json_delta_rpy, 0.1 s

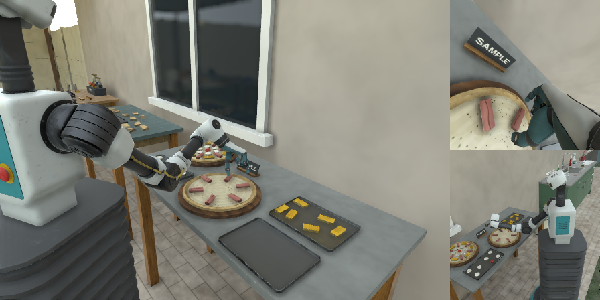R 574 -346 84, -26 -20 -94, 61 -79 0, 47, tips 15 4 124, 15 89 125, 7 44 74, -10 40 66, -22 39 59. Base. Camera -414 -672 585, 87 34 -36, 37 -93 0

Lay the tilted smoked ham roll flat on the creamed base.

{"arm": {"position": {"x": -4.3, "y": -5.5, "z": -1.7}, "rotation": {"roll": -0.3, "pitch": 0.5, "yaw": -2.8}}}
